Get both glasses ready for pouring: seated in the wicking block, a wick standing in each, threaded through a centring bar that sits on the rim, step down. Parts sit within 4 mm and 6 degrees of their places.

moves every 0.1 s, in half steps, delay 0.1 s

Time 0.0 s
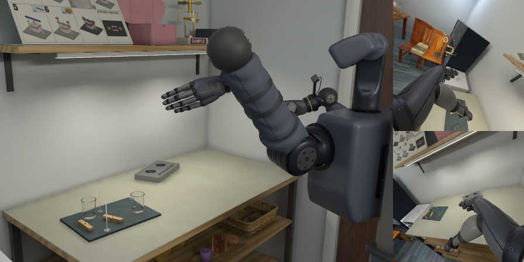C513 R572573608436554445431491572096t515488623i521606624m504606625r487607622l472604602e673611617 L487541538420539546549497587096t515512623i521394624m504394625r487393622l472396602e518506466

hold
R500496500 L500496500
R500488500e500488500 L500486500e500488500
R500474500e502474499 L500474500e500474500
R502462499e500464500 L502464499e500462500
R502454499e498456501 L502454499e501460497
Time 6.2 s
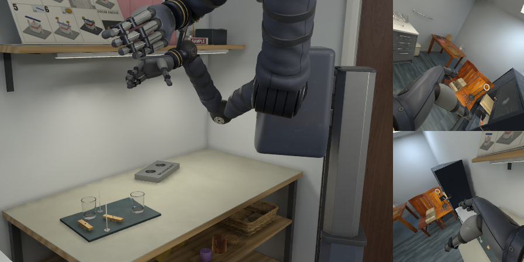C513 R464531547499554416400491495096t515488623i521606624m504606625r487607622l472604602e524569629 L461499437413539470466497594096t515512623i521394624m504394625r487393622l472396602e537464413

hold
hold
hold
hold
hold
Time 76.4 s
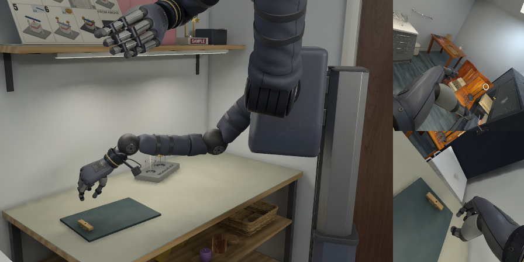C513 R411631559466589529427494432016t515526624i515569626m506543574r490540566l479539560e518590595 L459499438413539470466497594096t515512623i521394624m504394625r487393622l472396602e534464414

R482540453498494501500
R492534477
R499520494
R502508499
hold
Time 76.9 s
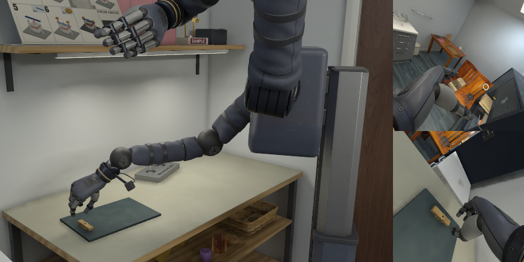C513 R407639550465590527429494430016t515526624i515569626m506543574r490540566l479539560e513588585 L459499438413539470466497594096t515512623i521394624m504394625r487393622l472396602e534464414

hold
R500508500
R501516502
R501524502503500501500
R500528500
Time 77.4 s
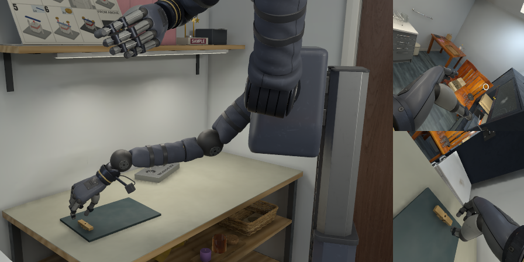C513 R408641550465589528429494430016t515526624i515569626m506543574r490540566l479539560e513589585 L459499438413539470466497594096t515512623i521394624m504394625r487393622l472396602e534464414

R500526500
R500518500
R500510500
hold
hold
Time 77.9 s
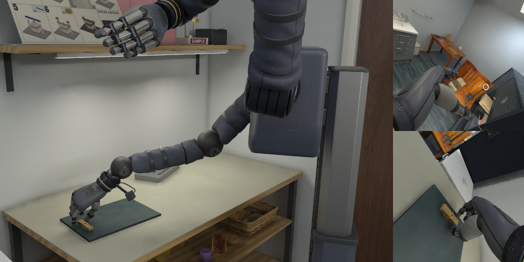C513 R408646550464589528429494430016t515526624i515569626m506543574r490540566l479539560e513589583 L459499438413539470466497594096t515512623i521394624m504394625r487393622l472396602e534464414

Rt500503500i500494499
Rt500504500
Rt500504500i500494500
Rt500504500i500496500
Rt500504500i500496500
Ri500495500
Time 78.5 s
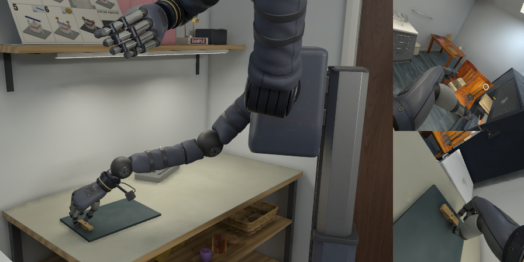C513 R408646550464589528429494430007t515530624i516562625m506543574r490540566l479539560e513589583 L459499438413539470466497594096t515512623i521394624m504394625r487393622l472396602e534464414

Rt499504500i500495500
Rt500502499i501498499
Rt500506498i501494497m500500498r500500498l500500498
Rt501508497i501493497m500500497r500500497l501500497
Rm500500497
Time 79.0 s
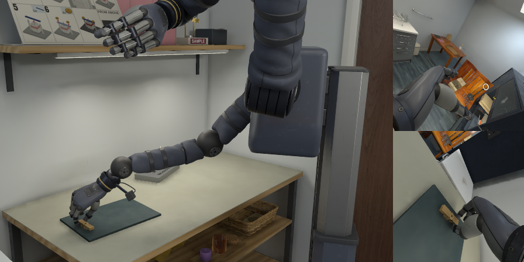C513 R408646550464589528429494430004t515532624i516559625m506543573r490540565l479539559e513589583 L459499438413539470466497594096t515512623i521394624m504394625r487393622l472396602e534464414

Rt501508498i501493498m500500497r500500497l501501497
Rm500500497r500500497
Rm500500497l500500498
Rm500500497r500500497l500500498
R500496500
R500480500m500500497r500501497l500501498
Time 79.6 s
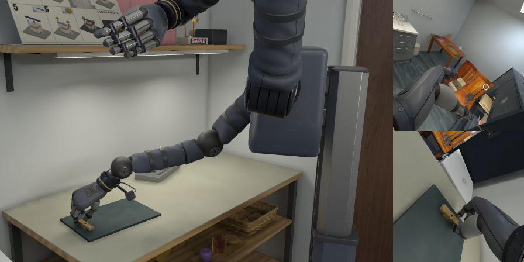C513 R408646550464589528429494430004t515533624i516559625m506544568r490540560l479540555e513589583 L459499438413539470466497594096t515512623i521394624m504394625r487393622l472396602e534464414

R502460504500502500500
R507438517500508500500m500500497l500501498
R512424536500512500500
R521426561500516500500m500501498r499501499
R528442584499520498500
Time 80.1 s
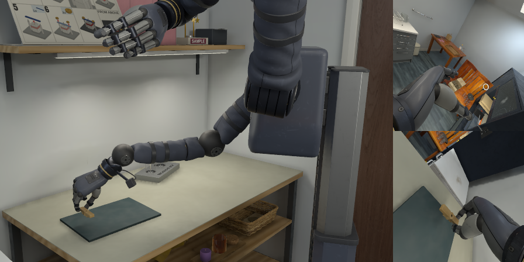C513 R409634554466589530426494433004t515533624i516559625m507544564r490541557l478541552e515590588 L459499438413539470466497594096t515512623i521394624m504394625r487393622l472396602e534464414

R533460598499524498500
R533472602500526500500r500501499l500501499e534504561
R535480601500526500500
R533480602500528500500
R535482601499530498500
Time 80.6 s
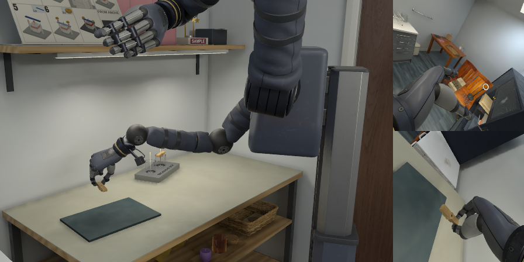C513 R418623579473589536413493451004t515533624i516559625m507545563r490542556l478542551e524592603 L459499438413538470466497594096t515512623i521394624m504394625r487393622l472396602e534464414

R534482604501530497500
R534484604502532499500
R534484604500532500500
R534484604500532500500
R534484604500532500500
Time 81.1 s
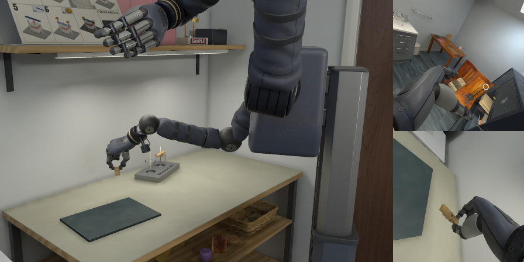C513 R427618608485590542403494478004t515533624i516559625m507545563r490542556l478542551e533592613 L459499438413539470466497594096t515512623i521394624m504394625r487393622l472396602e534464414

R534484604499532498500
R534486604501530497500
R534486604502530499500
R535486606500528500500
R535486606500526500500
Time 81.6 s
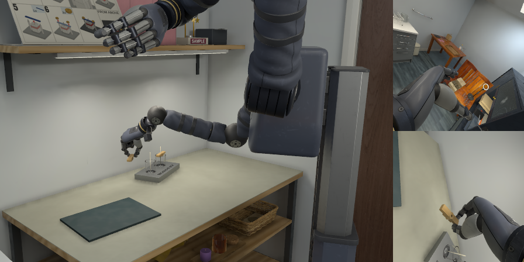C513 R437614636498590544400494507004t515533624i516559625m507545563r490542556l478542551e539590621 L459499438413539470466497594096t515512623i521394624m504394625r487393622l472396602e534464414

R534488604500526500500
R536490603500524500500
R536492603502522499500
R533500598502518499500
R528508587500514500500
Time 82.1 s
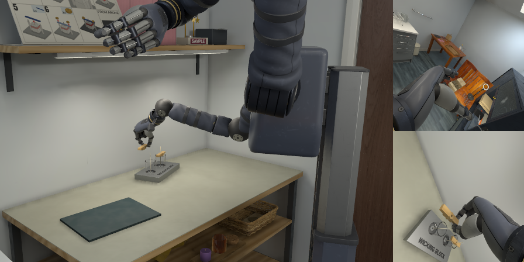C513 R447611665508590543405495530004t515533624i516559625m507545563r490542556l478542551e544586629 L459499438413539470466497594096t515512623i521394624m504394625r487393622l472396602e534464414

R521518561500508500500
R513524534
R505518513
hold
R499500498
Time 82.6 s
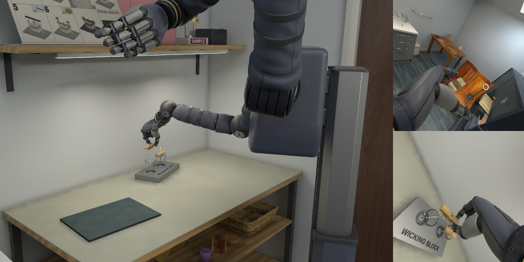C513 R452615680511590542407495536004t515533624i516559625m507545563r490542556l478542551e546584632 L459499438413539470466497594096t515512623i521394624m504394625r487393622l472396602e534464414

hold
R502502499500502500500
R504512498498502501500
R504522495
R503530496498500501500
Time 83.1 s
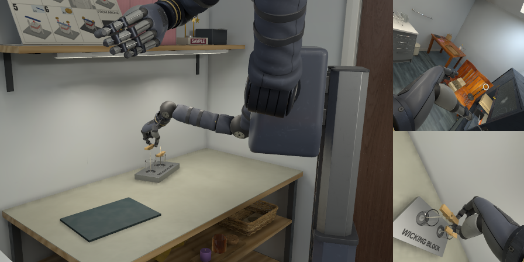C513 R452616679511590542407494537004t515533624i516559625m507545563r490542556l478542551e546584631 L459499438413539470466497594096t515512623i521394624m504394625r487393622l472396602e534464414

R499532498
R500534500
R500534500
R500530500
R502524499
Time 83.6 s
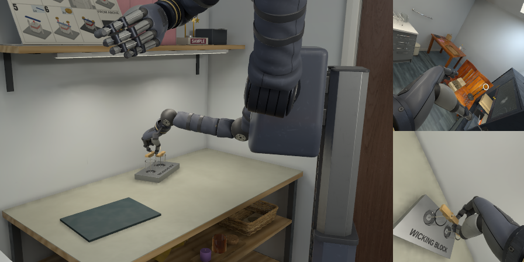C513 R452625679511591541407494537004t515533624i516559625m507545563r490542556l478542551e547586629 L459499438413539470466497594096t515512623i521394624m504394625r487393622l472396602e534464414

R502514499
hold
hold
hold
hold
R498504501
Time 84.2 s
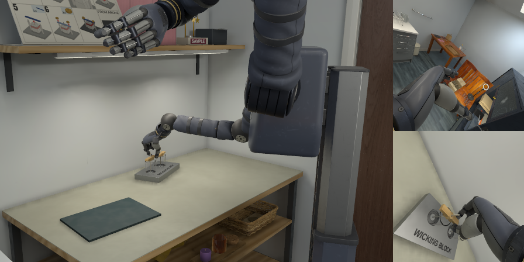C513 R452629679511590541407494537004t515533624i516559625m507545563r490542556l478542551e547587629 L459499438413539470466497594096t515512623i521394624m504394625r487393622l472396602e534464414

R499508503499500498500
R498508501
R500508500t502508498r500501500
hold
hold
